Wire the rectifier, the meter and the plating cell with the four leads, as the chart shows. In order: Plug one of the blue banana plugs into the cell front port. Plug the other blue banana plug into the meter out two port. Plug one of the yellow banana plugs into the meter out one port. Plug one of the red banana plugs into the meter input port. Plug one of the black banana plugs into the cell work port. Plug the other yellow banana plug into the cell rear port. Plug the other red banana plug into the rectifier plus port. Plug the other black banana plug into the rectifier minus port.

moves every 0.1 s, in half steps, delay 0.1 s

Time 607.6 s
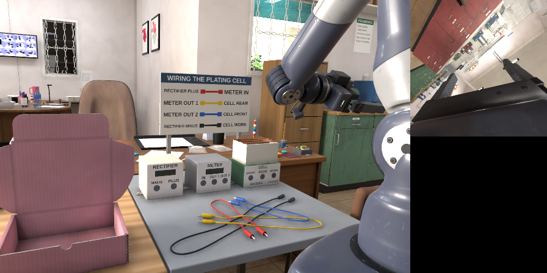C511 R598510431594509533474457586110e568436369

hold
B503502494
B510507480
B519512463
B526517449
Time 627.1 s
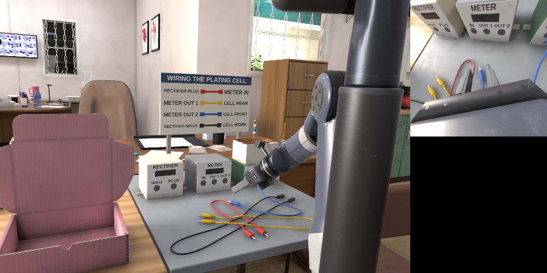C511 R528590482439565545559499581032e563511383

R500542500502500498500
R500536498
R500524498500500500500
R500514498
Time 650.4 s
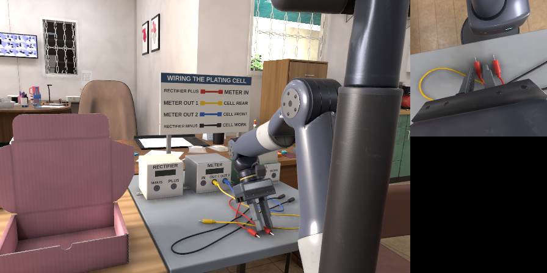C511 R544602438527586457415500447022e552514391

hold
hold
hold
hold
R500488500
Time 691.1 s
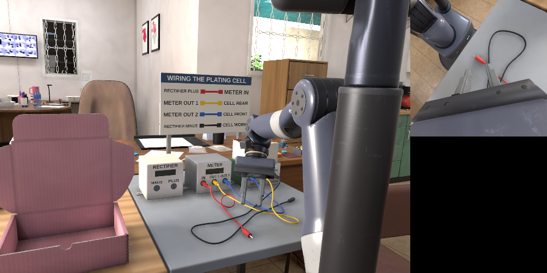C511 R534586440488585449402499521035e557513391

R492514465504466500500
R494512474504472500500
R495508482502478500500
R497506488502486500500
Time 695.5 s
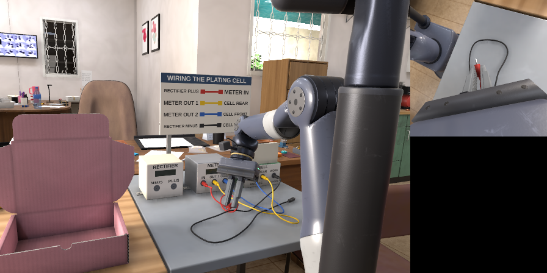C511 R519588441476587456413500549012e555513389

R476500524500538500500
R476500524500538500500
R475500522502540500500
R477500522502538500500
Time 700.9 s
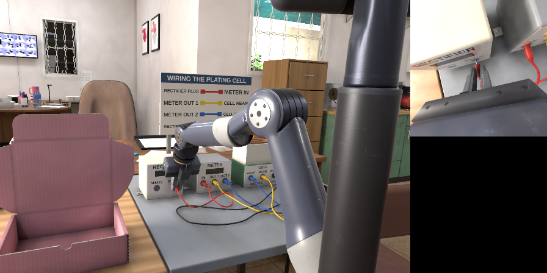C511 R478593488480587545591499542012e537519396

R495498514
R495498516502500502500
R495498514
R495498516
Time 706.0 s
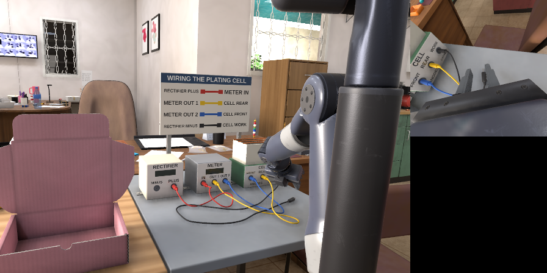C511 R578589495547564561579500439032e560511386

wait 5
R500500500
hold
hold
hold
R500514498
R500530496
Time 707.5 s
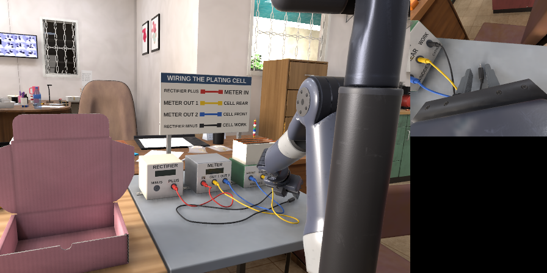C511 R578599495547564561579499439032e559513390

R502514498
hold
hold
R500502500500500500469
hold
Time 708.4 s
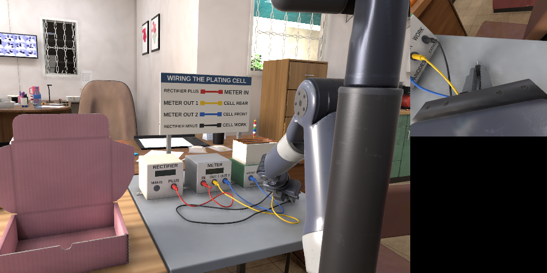C511 R578601495547564561579500439012e559514392

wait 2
R505494492
R509484483
R514466467
R514454447
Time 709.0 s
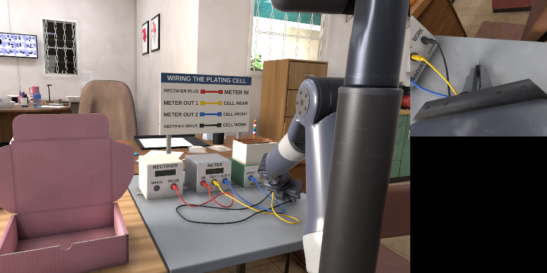C511 R579600493547564561579499439012e559513390

R505454423500498500500
R491466404500496500500
R471478400500490500500
R449486407498484500500
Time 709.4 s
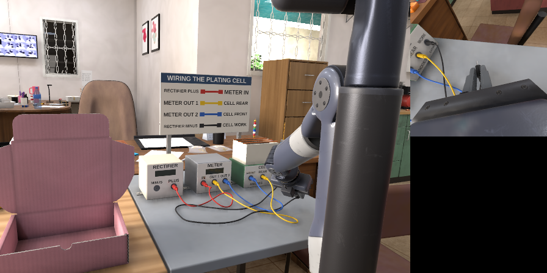C511 R580591477546563562580500440012e561508371

R430488421498478500500
R413488434498474502500
R402490449498472502500
R395492461500470500500
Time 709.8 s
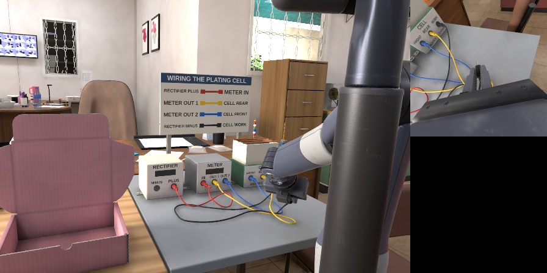C511 R565588459536564568588500453012e565508350

R392494473500470500500
R388494482500470502500
R385494492500468502500
R386496500498468500500
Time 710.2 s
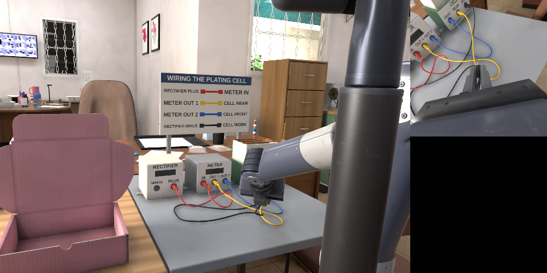C511 R542587452521563574596500473012e571509347

R388500506498470500500
R389500512500470502500
R387500520500470502500
R388502526500470502500
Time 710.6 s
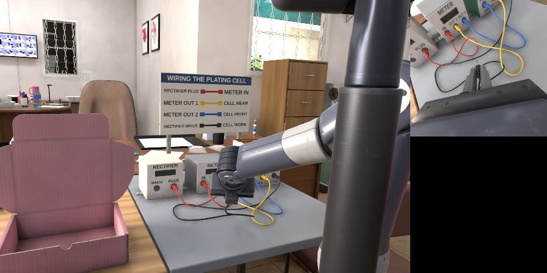C511 R518586452504564577600499496012e567508355

R388504530500468502500
R390506534500468502500
R394510537500470502500
R397512541500470502500
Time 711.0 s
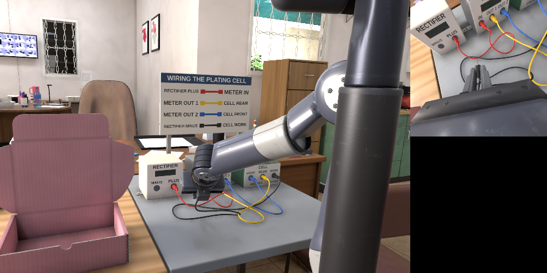C511 R494587458486564576598500518012e557508365

R407516547500472502500
R417518552500476500500
R438518552500482500500
R453514551500488502500
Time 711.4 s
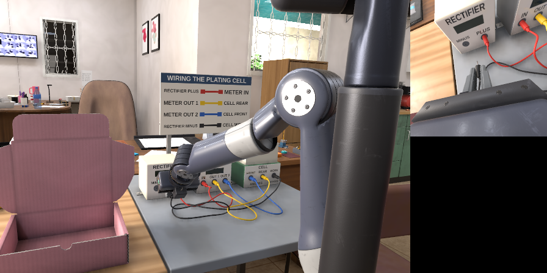C511 R474590468472564571593500537012e544511377

R469508544
R482502533
R491500521
R497498512
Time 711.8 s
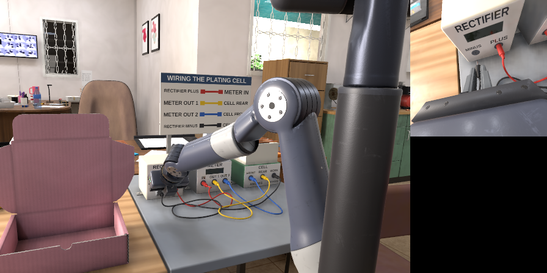C511 R466593477468564570591501542012e538514385

hold
hold
hold
R498498506
R495498512498498498500
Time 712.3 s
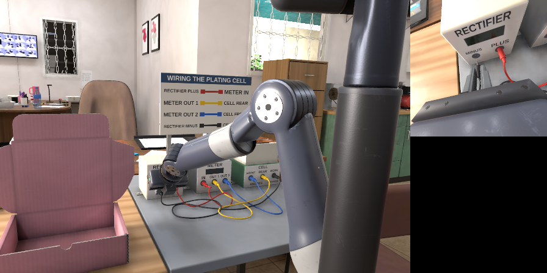C511 R466592479467564570591500542012e537515386

R495498514
R497498510
R499498510
R499498508
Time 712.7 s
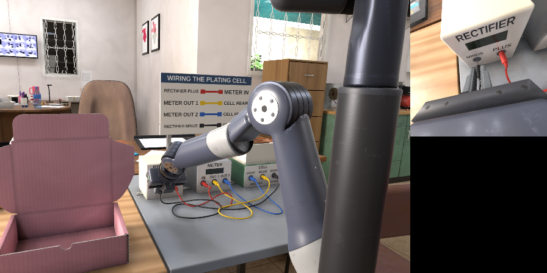C511 R464592481467565569590500543012e536516388

hold
R500498502
hold
hold
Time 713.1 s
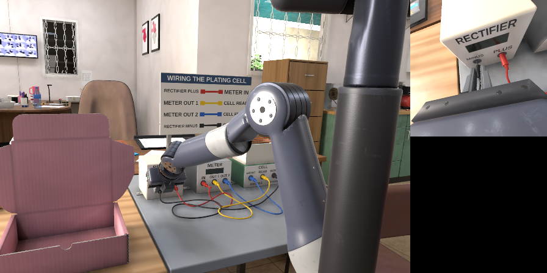C511 R464592482468565569590500543012e535516388

R498498506
R497498510
R493496515
R493496515
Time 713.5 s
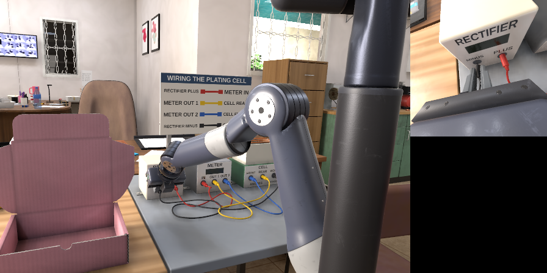C511 R464593483468565568591500543012e535517389

R493496515
R493496517
R493496517
hold
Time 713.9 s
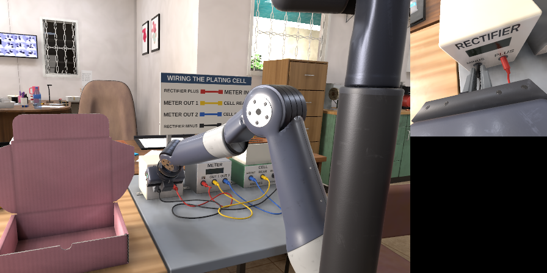C511 R463593485468566568591500542012e534518390

hold
R495496512
R493496515
R493496517
hold
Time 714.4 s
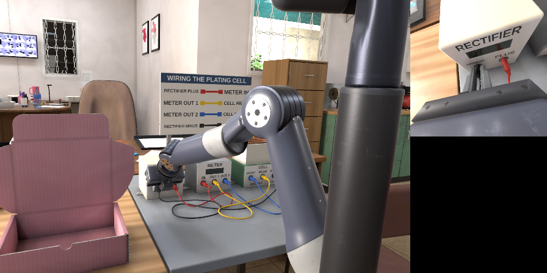C511 R463593485468566568591500542012e534518391

hold
R495496508
R498498502
R500498498
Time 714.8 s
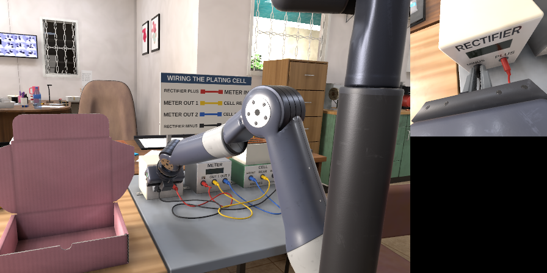C511 R463593485468566568591500542012e534518391

R502496496
hold
hold
R502496498500500500510
hold
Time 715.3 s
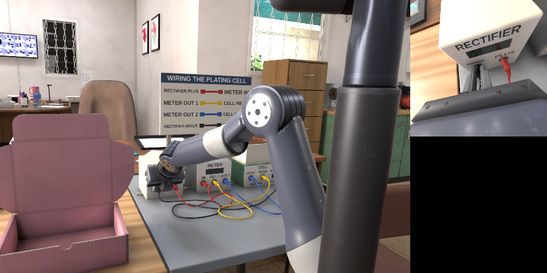C511 R463593485468565569591500542012e534518390

hold
R502500498
hold
hold
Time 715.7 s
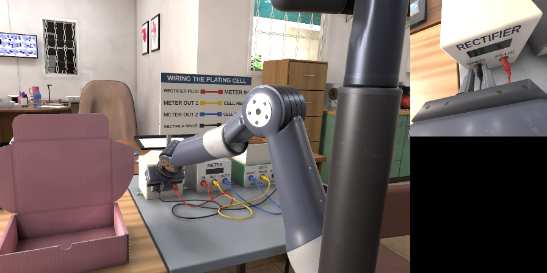C511 R463592485468565569591500543022e534517390

hold
hold
hold
R504498500
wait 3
R502492498500500500518
R504482494
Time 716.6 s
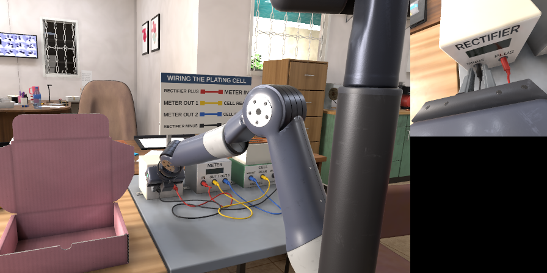C511 R463592485468565569591500543022e534517390

R509466481
R516450469
R523432452
R528422440
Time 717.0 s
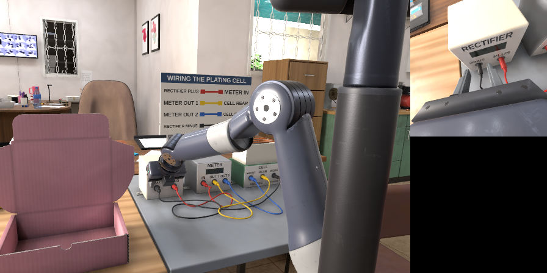C511 R465586481468565569590500543040e538515386

R533420432
R533426430
R528438440
R521454454500500500500
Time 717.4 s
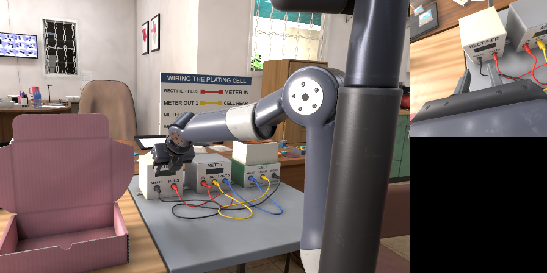C511 R471569467468565569590500543040e550509372

R514472473
R507486485
R504494496
hold
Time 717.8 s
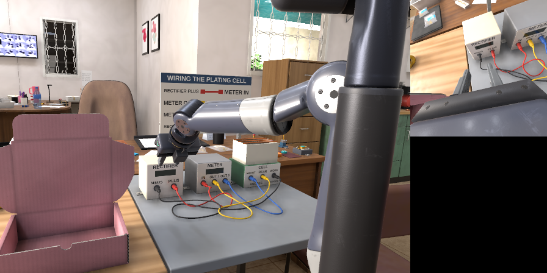C511 R475563460468565569590500543040e556508366

hold
hold
hold
hold
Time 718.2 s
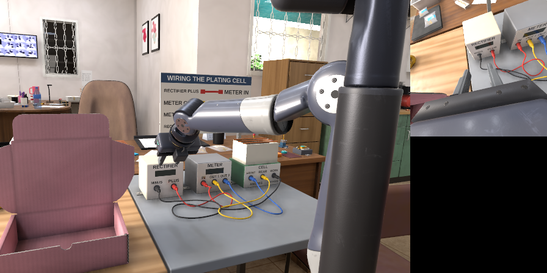C511 R475562460468565569590500543040e556508366

hold
hold
hold
hold
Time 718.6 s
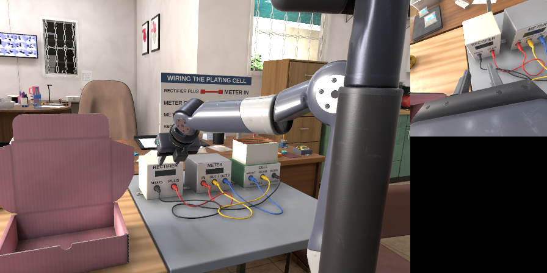C511 R475562460468565569590500543040e556508366

done
